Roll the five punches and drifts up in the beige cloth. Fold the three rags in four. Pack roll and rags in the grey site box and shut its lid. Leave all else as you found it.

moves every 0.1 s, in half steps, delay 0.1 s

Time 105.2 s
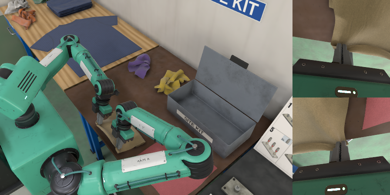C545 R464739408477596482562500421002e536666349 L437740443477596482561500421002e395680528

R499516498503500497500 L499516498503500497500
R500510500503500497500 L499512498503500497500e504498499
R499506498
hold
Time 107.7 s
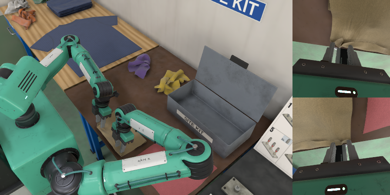C545 R465740408480597485561500420035e536666349 L437741444481597484561499420041e395680528

R524454495503510490500 L508458510505510491505
R529466491503512492500 L513468510503514492500
R532478488502516493500 L514480509502518493506
R536484482499520492500 L517486506502522493500
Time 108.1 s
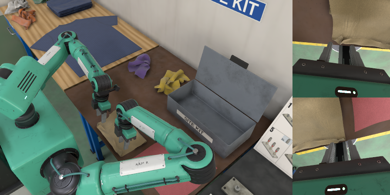C545 R471731406485598489554499416035e535659342 L440733446485598488553498415052e394674528

R540484476501522491500 L517490506502524493505
R543486472502526493500e495490438 L519490503501528491500
R547488471500528494500 L520490501501532491505
R548488470499530492500 L520492503502534493500
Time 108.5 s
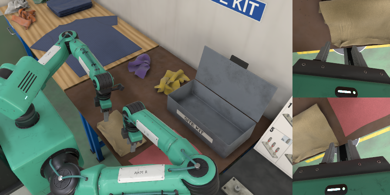C545 R481728401489599492537496407035e535657330 L444731447489599491535496406062e395673527

R550490468501532491500 L520494503502536493504
R550492468502530493500 L520494501502534493500
R548492468500530494500 L519494499502534493503
R545492472500528494500 L519496499500534496500
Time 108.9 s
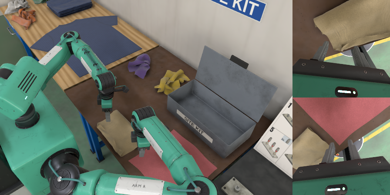C545 R492727394492600494514495401035e533659314 L449729447493600494508495400069e398673526

R544492474500526494500e487504451 L519498499500532496503
R542494477500526496500e486502454 L519498499500530496500
R541494478500526496500 L518498497500530496503
R539494478500524496500 L519500493500532496500e518496491
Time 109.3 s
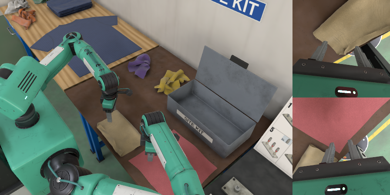C545 R503725387495600496490496401035e529661300 L454729447495600496480495402075e402674524

R541494479500524496500 L519502493502532495503
R544494481500526496500 L520502492502532495500
R543494479500526496500 L522504489501534497500
R543494479500526496500 L522504491501534497500
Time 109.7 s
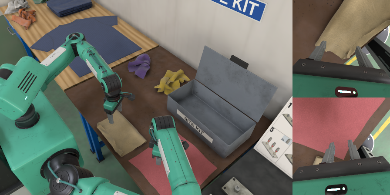C545 R512724383497600497473496404035e526663294 L459730445497600498459497409078e406673523

R542494481500526496500 L522504489501532497504
R540496482501524497500 L520504490501532497500
R538496483501522497500 L519506488501530497500
R532496483501522497500 L517506489501528497500
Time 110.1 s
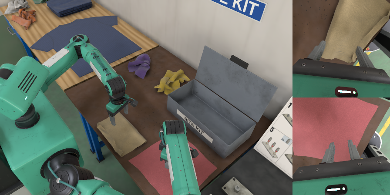C545 R522724379498600499455498411035e523666287 L464731443498600499437498422082e411675520

R531494486501520497500 L516504492501524497503
R525496488501516497500 L514502492501520497500
R520496490499512498500 L510502494501516497500
R512496493499508498500 L507502495499512498500
